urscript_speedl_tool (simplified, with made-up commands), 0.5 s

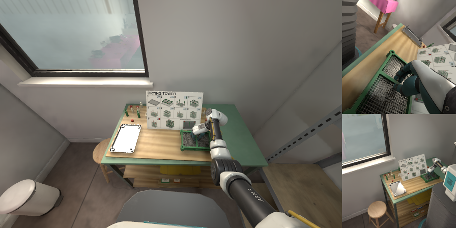R 178 696 434, 0 100 0, -100 0 4, 7, tips 15 36 125, 24 58 126, 6 58 125, -10 40 66, -22 39 59. Base. Head 4 46. Camera 762, 0 72 70, 100 0 0

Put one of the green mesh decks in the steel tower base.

speedl(in_tool([0.004, -0.005, -0.030, 0.00, 0.00, 0.05]), a=5)
rq_move(255)
set_thumb([0.001, 0.006, -0.001])
set_index([-0.002, -0.002, -0.001])
set_middle([0.000, -0.006, -0.002])
set_ring([0.000, 0.000, -0.008])
set_little([0.000, 0.001, -0.007])
set_base([0.000, 0.000, 0.000])
set_head([0.00, 0.00])
